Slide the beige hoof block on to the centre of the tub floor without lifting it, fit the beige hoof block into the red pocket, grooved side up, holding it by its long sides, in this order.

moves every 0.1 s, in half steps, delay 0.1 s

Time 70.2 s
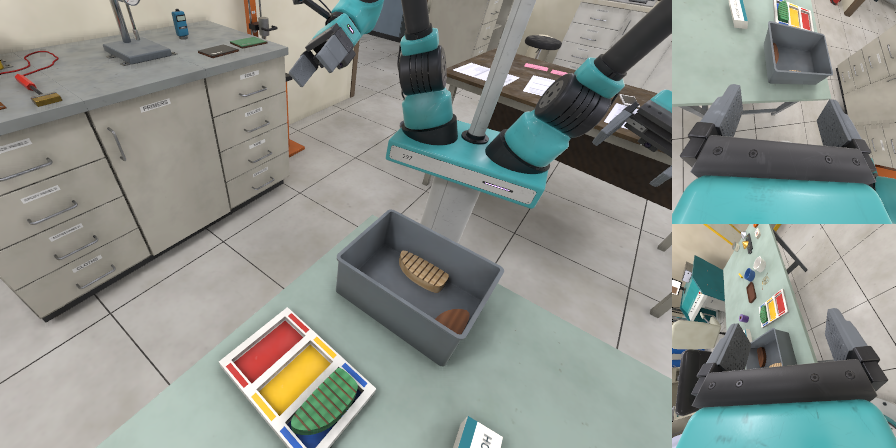C542 R491556416451543424445552565094 L622567366424551459443478579094

hold
R503502497502502499500
R508508491503506497500
R514516480506512495500
R523522469509518492500
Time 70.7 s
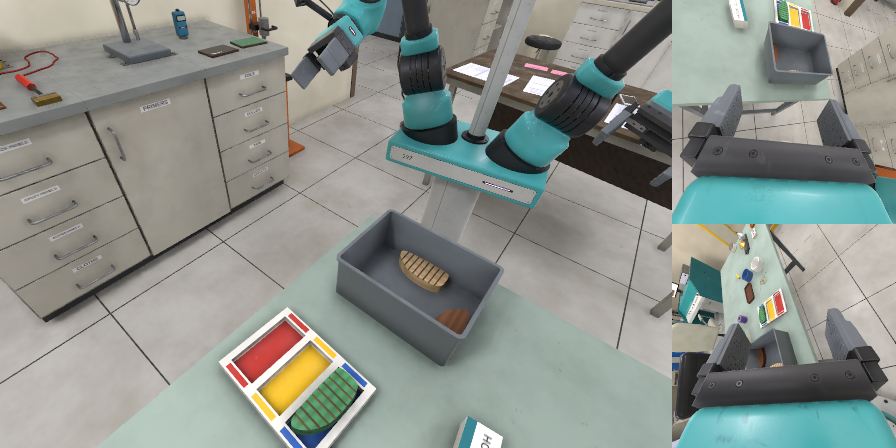C542 R493558414448546428450552569094 L622567366424551459443478579094

R531530460512524487500
R536534456514528485500
R539538453514530485500
R539538453515530487500
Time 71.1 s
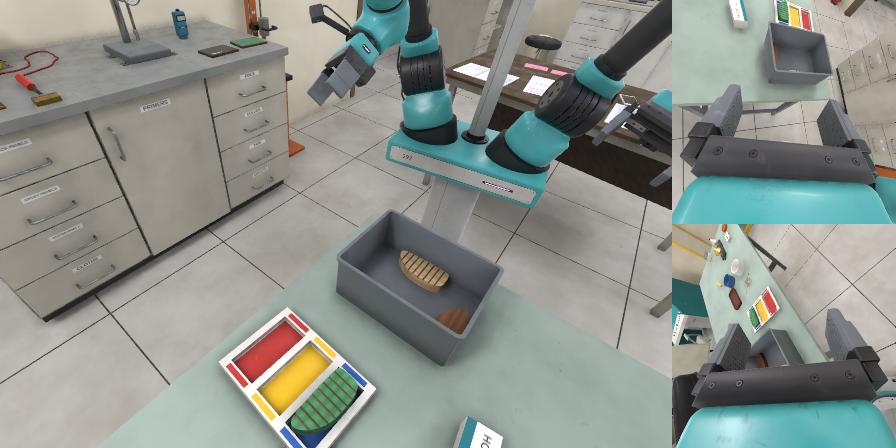C542 R501565405440557444470549582094 L622567366424551459442478579094

R540538452517530486500
R540536455515530484500
R540534455514530485500
R540536455514528485500
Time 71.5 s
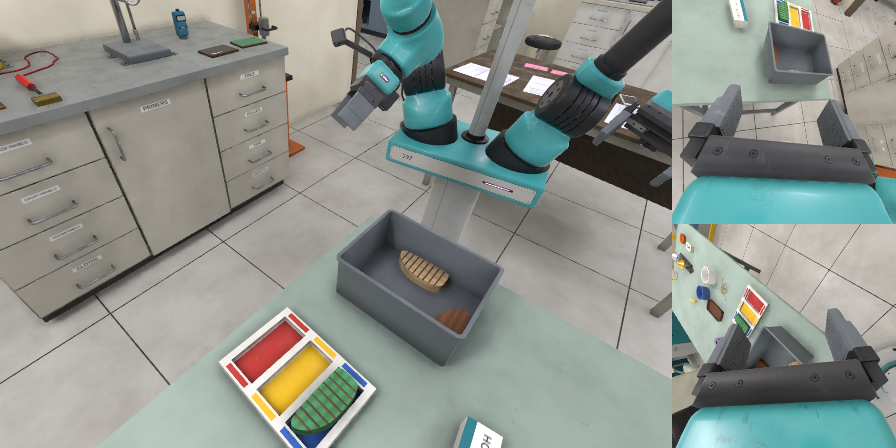C542 R509573395437570466496541591094 L622567366424551459442478579094

R540538452515530484500
R540536452514530485500
R540534455515528487500
R540536455515530487500
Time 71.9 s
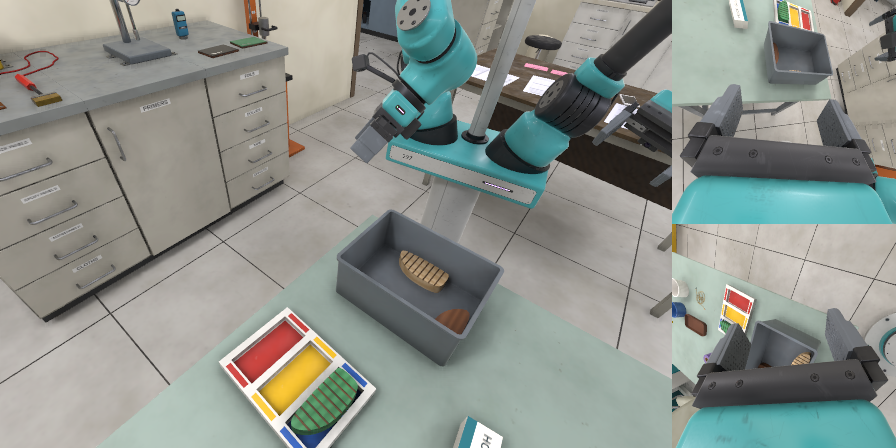C542 R518581384440579489521529593094 L622567366424551459442478579094

R542536453514530485500
R543536452514530485500
R543534455514530485500
R544536453514530485500
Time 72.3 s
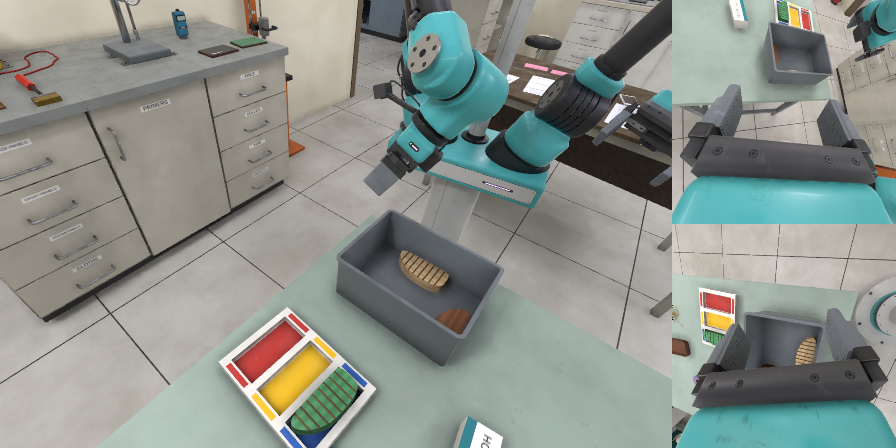C542 R528589374450586511545515588094 L622567366424551459442478579094

R540532455514528485500
R537530457512524487500
R529522469511520491500
R520516480508514493500
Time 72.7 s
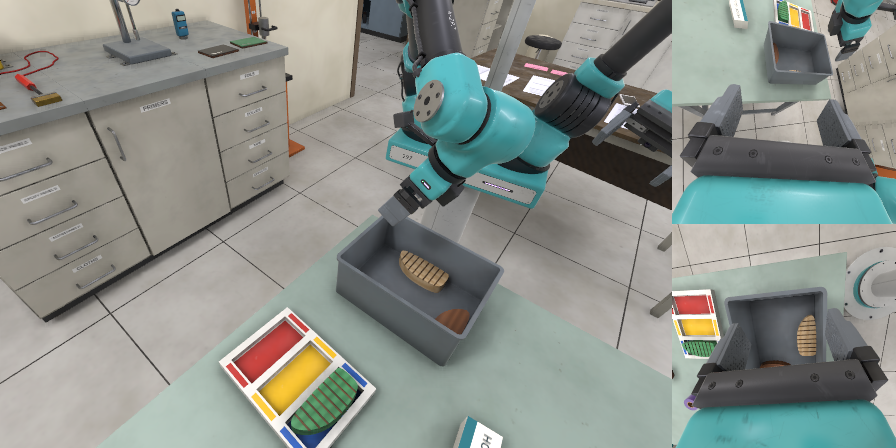C542 R536595365462588528562502579094 L622567366424551459442478579094

R509508489
hold
R500500500500500500500
hold
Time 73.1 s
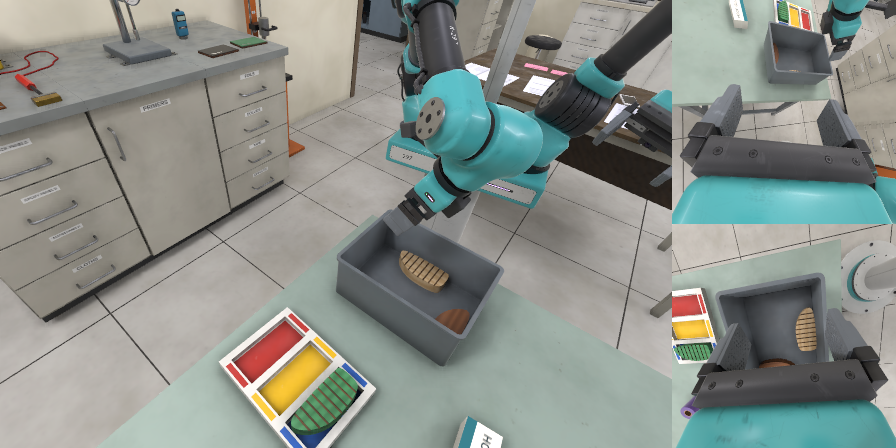C542 R537596364464588530564500577094 L622567366424551459443478579094

R500500500500500500497
R502506499
R503516497500500500490
R503532495
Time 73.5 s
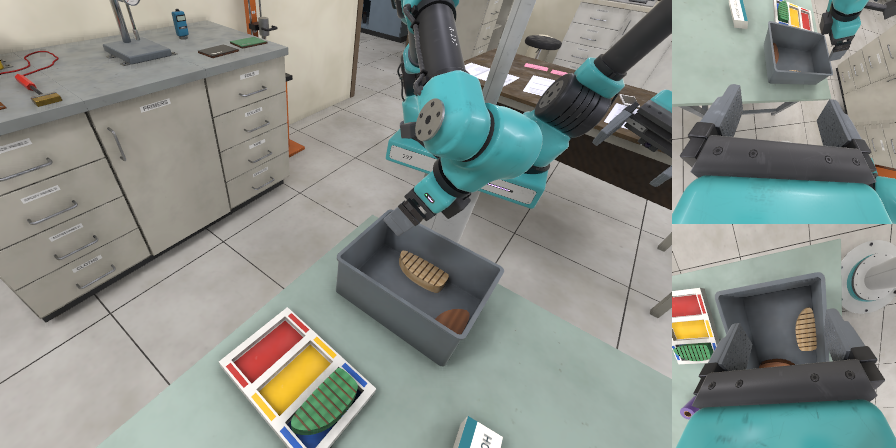C542 R538597364464588530564500577082 L622567366424551459443478579094

R505548490500500500490
R509562489
R511574488497502500496
R508576491
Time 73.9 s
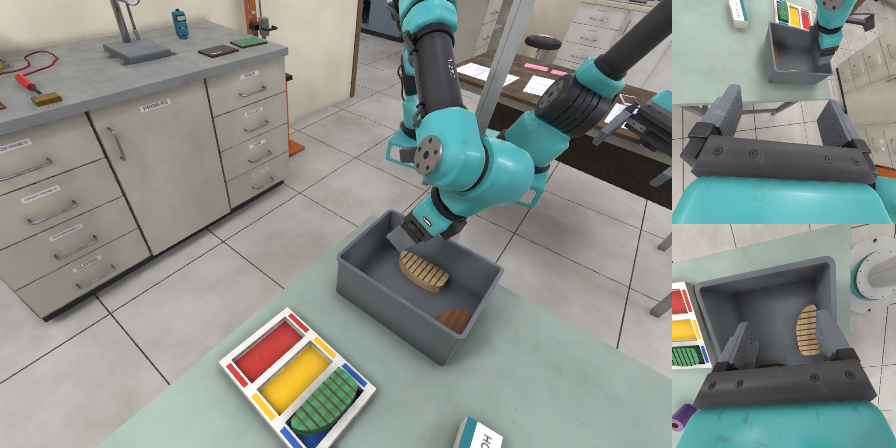C542 R539610361464588530564500577069 L622567366424551459443478579094

R505574493500500500500
R505566496
R502554499
R500540500
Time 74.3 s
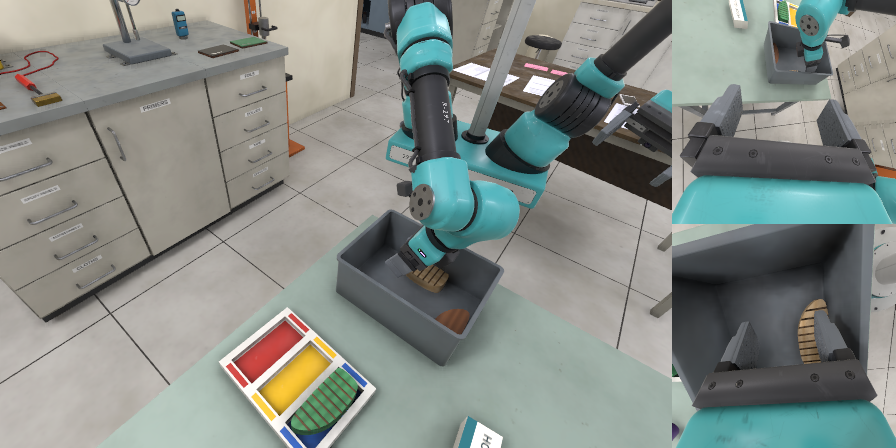C542 R540625360464588530564500577069 L622567366424551459443478579094

R500528500
R500512500
R500504500
hold
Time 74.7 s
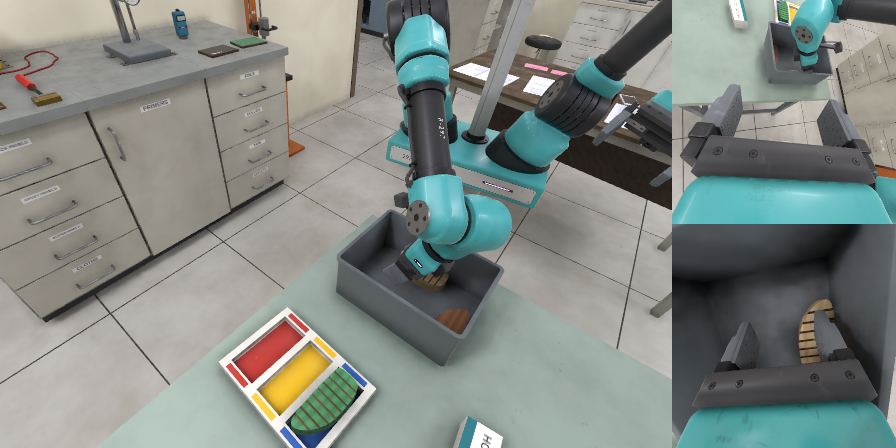C542 R540629360464588530564500577069 L622567366424551459443478579094

hold
R500500500
R502506499
R503514500
R503514500500498500500
R502510499500498500497
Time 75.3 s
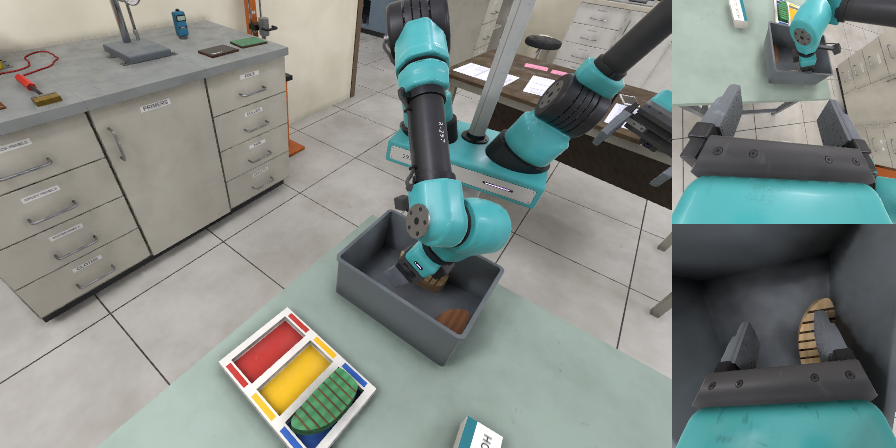C542 R540631360464588530564500577069 L622567366424551459443478579094

R499506493500494500500
R497506487500488500489
R493506480498480501500
R489506469498472501490
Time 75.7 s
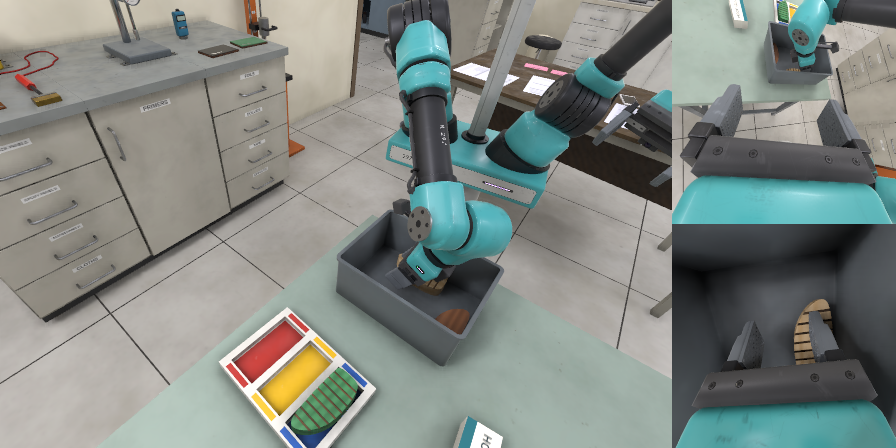C542 R540631357462588527557500583057 L622567366424551459443478579094

R488506462498466501500
R487506461498464501491
R488506462498466501500
R488506465500468500497
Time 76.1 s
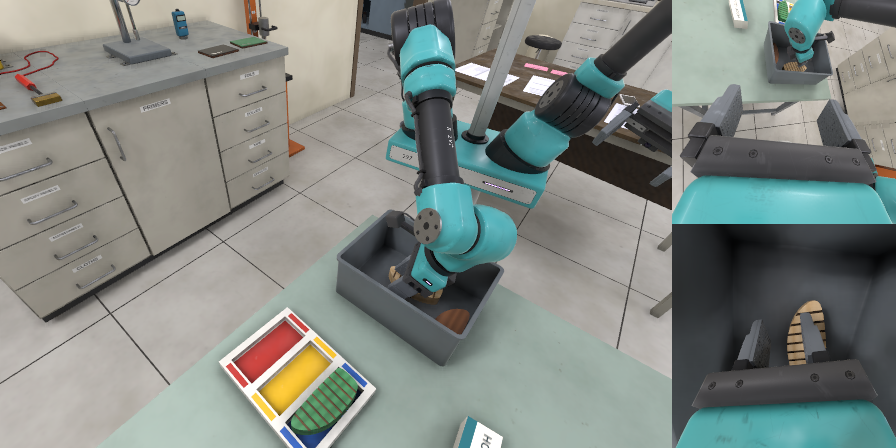C542 R538631349456588516534500594040 L622567366424551459443478579094

R492506473499474498500
R494504484497484500500
R496498493498492501500
R497492497498498501504
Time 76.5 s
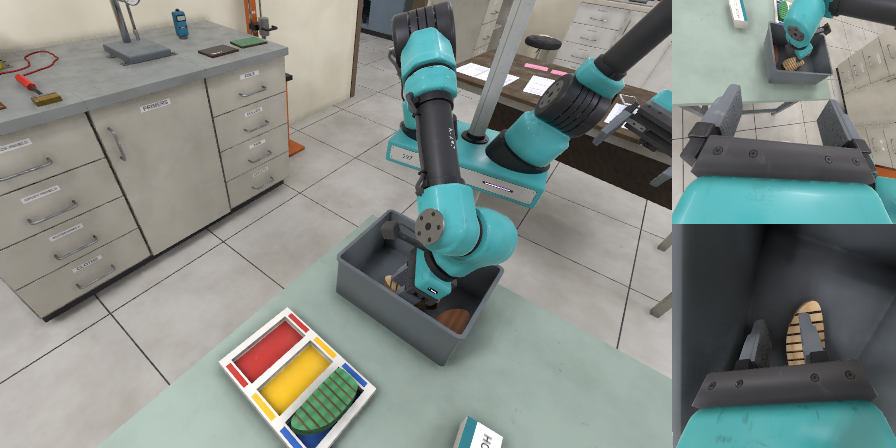C542 R537631345455589510521500598037 L622567366424551459443478579094

R503492500
R510496505500502500512
R516500510500504500500
R519498513500504500514
